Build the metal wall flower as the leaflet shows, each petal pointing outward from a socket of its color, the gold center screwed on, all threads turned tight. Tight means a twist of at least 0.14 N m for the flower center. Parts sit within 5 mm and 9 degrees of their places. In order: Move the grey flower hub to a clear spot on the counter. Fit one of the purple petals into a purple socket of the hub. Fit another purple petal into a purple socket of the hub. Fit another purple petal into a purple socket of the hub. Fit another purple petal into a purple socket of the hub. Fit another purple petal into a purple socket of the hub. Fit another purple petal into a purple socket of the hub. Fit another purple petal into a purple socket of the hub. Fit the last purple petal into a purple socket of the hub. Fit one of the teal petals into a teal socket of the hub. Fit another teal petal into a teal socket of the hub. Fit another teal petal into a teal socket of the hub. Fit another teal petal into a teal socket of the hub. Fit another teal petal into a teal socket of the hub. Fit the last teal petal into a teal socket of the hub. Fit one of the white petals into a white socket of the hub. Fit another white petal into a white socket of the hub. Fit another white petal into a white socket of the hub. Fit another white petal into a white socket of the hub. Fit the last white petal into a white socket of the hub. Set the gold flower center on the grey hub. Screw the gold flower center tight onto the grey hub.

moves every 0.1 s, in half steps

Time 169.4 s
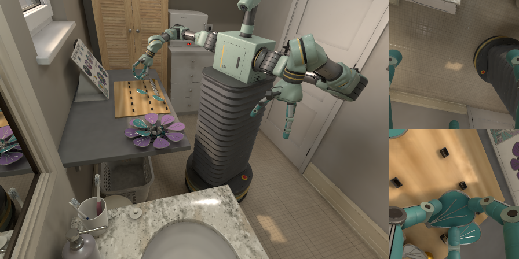C535 R418634590455588485431476568042t500473646i527514646m474515646e477576660 L581592404500600500411500545142t500582647i571459647m429459647e642562424

R514404440505486496500
R520426395506476495500
R525454354509464492500e407436395
R524476332512452490500e400432375
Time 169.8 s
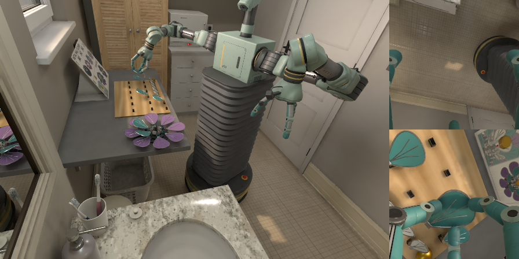C535 R420622577459590483423477560042t500473646i527514646m474515646e469570653 L582592404500600500411500545142t500582647i571459647m429459647e642562424

R520488321511444488500e404432358
R519494317509440489500e413440348
R522498317506440489500
R525496317505438490500
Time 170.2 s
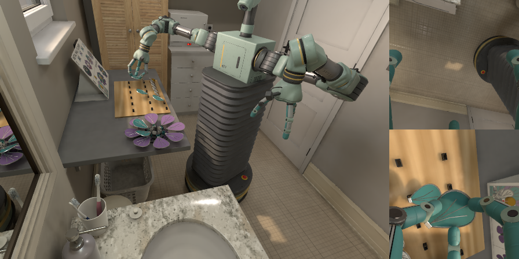C535 R423621548471593478408479532042t500473646i527514646m474515646e455560630 L581592404500600500411500545142t500582647i571459647m429459647e643562424

R532496319503438492500
R540496323502436493500
R551498326498436494500
R560498331496436495500
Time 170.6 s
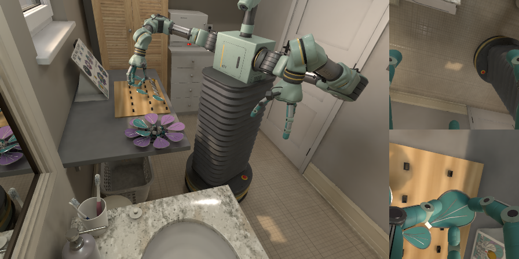C535 R428621520484595472401483499042t500473646i527514646m474515646e447557606 L582592404500600500411500545142t500582647i571459647m429459647e643562424

R572498335493438495500
R581496340493438495500
R592496344490438495500
R600498347489438496500
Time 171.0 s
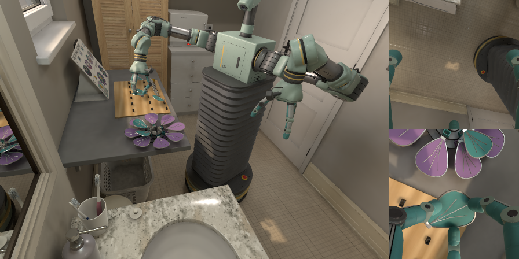C535 R440621494497594466407485467042t500473646i527514646m474515646e446557584 L582592404500600500411500545142t500582647i571459647m429459647e643562424

R607498349486438499500
R612498351484438500500
R613498352482440500500
R611498354482444500500
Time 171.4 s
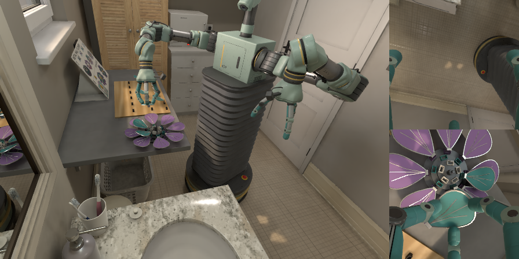C535 R457621470510591461422482439042t500473646i527514646m474515646e449561564 L582592403500600500411500545142t500582647i571459647m429459647e643562424

R604504357483452502500
R592512365486464502500
R569536393490476501500
R544558425
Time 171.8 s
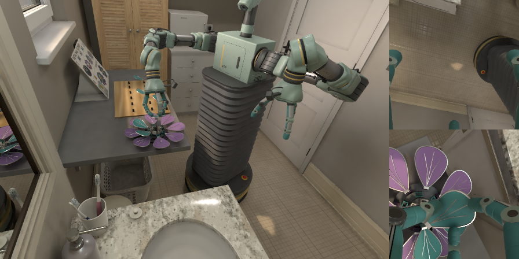C535 R472623448518588457438477425042t500473646i527514646m474515646e458565544 L582592403500600500411500545142t500582647i571459647m429459647e643562424

R523570459
R510566484
R503546497
R500524503498500501500
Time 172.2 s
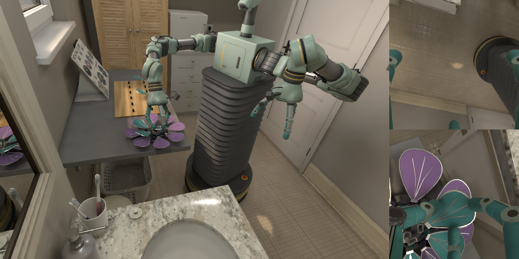C535 R475633442520588457440476424042t500473646i527514646m474515646e461573538 L582592404500600500411500545142t500582647i571459647m429459647e643562424

hold
R503500503498500501500
hold
hold
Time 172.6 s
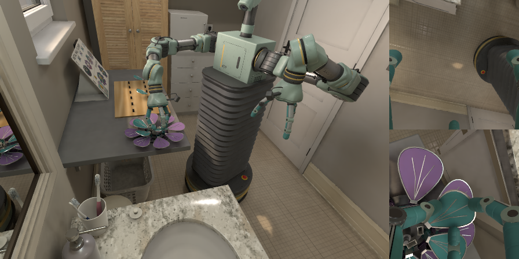C535 R475634442519588456440475424042t500473646i527514646m474515646e461574538 L582592404500600500411500545142t500582647i571459647m429459647e643562424

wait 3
R500496506
hold
hold
R500496506
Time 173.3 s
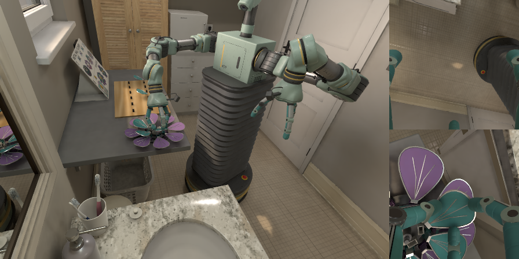C535 R475634443519588456440475424042t500473646i527514646m474515646e461574539 L582592404500600500411500545142t500582647i571459647m429459647e643562424

hold
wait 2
R498506501
R494514500499502498500
R494520500
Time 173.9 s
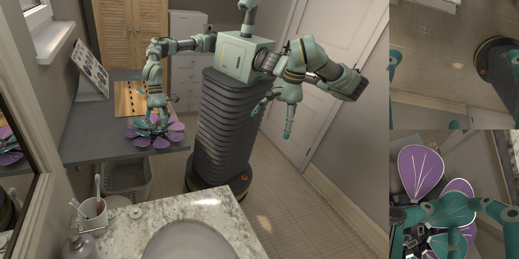C535 R474636442519588456439475424042t500473646i527514646m474515646e461574539 L582592404500600500411500545142t500582647i571459647m429459647e643562424

R496520501
R500516503
R503512503
R503510503
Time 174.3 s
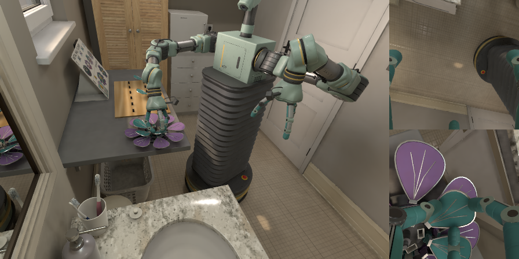C535 R474639442519587456439475425042t500473646i527514646m474515646e461577539 L582592404500600500411500545142t500582647i571459647m429459647e643562424

R503508503
R500506503
hold
hold
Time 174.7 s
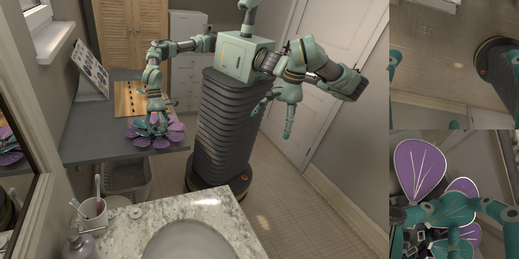C535 R474640442519587456439475425042t500473646i527514646m474514646e461578539 L582592404500600500411500545142t500582647i571459647m429459647e643562424

hold
R501502504
R501508504
R501510504
R500508503
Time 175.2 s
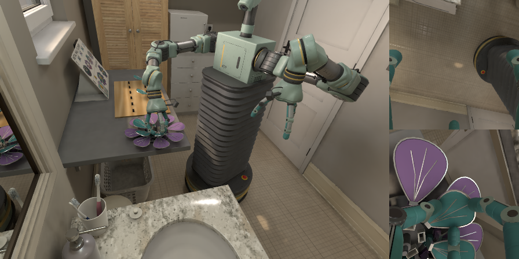C535 R474642442519587456439475425042t500473646i527514646m474514646e461578539 L582592404500600500411500545142t500582647i571459647m429459647e643562424

R500504503t500505498i490495496m510495496
Rt500498500i498500499m502500499
Rt500493501i503503500m496503501
Rt500492501i504504500m495504501
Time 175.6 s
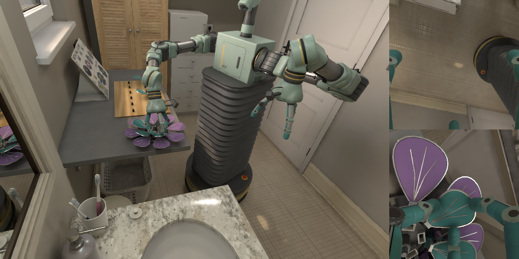C535 R474642442519587456439475425047t500469646i528516646m473515646e461579538 L582592404500600500411500545142t500582647i571459647m429459647e643562424

Rt500492501i505504500m494504501
Rt500497500i503502500m497502500
Ri501500500
R501494504
R498482513
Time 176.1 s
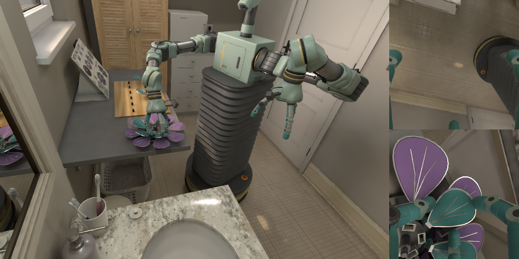C535 R474642442519587456439475425056t500464646i531518646m469518646e461579538 L582592404500600500411500545142t500582647i571459647m429459647e643562424

R494464521
R489440533
R484424548500502500500
R475424575502506499500
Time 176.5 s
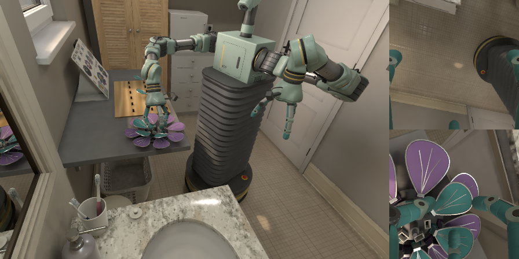C535 R472634447519587455439475425056t500464646i531518646m469518646e458574543 L582592403500600500411500545142t500582647i571459647m429459647e643562424

R464434605506512498500t500499500i501501500m499500500
R455458634510524496500
R449476655513534497500
R445490666516544497500
